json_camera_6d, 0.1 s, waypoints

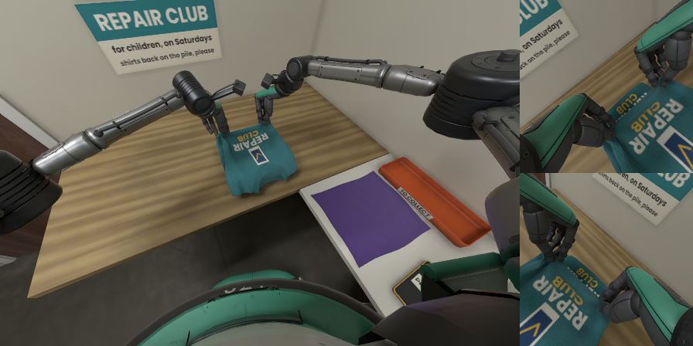R 8 -191 627, -10 70 70, -66 -58 48, 1, tips 12 35 125, 20 50 125, 3 54 126, -13 48 122, -28 49 109. L -120 -140 589, 16 60 78, 20 76 -62, 0, tips 19 -37 125, 25 -52 126, 5 -52 125, -13 -47 122, -28 -49 109. Base. Head -9 49. Camera 529, 1 -59 -81
{"right": {"position": [0.008, -0.191, 0.627], "rotation": [-0.748, 0.413, -0.520, -0.656, -0.580, 0.483], "gripper": 0.001, "thumb": [0.012, 0.035, 0.125], "index": [0.020, 0.050, 0.125], "middle": [0.003, 0.054, 0.126], "ring": [-0.013, 0.048, 0.122], "little": [-0.028, 0.049, 0.109]}, "left": {"position": [-0.120, -0.140, 0.589], "rotation": [0.966, -0.260, -0.003, 0.202, 0.756, -0.623], "gripper": 0.000, "thumb": [0.019, -0.037, 0.125], "index": [0.025, -0.052, 0.126], "middle": [0.005, -0.052, 0.125], "ring": [-0.013, -0.047, 0.122], "little": [-0.028, -0.049, 0.109]}, "base": [0.000, 0.000, 0.000], "head": [-0.150, 0.861]}

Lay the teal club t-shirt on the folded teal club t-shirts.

{"right": {"position": [0.000, -0.196, 0.652], "rotation": [-0.750, 0.409, -0.520, -0.649, -0.608, 0.457], "gripper": 0.000, "thumb": [0.019, 0.067, 0.110], "index": [0.019, 0.033, 0.118], "middle": [0.004, 0.043, 0.121], "ring": [-0.012, 0.048, 0.121], "little": [-0.028, 0.050, 0.109]}, "left": {"position": [-0.130, -0.146, 0.613], "rotation": [0.966, -0.259, -0.011, 0.201, 0.775, -0.599], "gripper": 0.000, "thumb": [0.019, -0.072, 0.109], "index": [0.019, -0.034, 0.118], "middle": [0.005, -0.044, 0.121], "ring": [-0.013, -0.047, 0.121], "little": [-0.028, -0.049, 0.109]}, "base": [0.000, 0.000, 0.000], "head": [-0.154, 0.861]}
